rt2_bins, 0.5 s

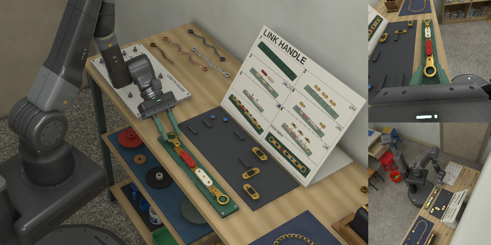R 374 -192 894, -22 -77 -60, -96 27 0, 33. Base. Camera -397 -936 1972, 54 48 -69, 67 -74 0

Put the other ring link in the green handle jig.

0 128 128 119 128 128 128 255 128 128 128
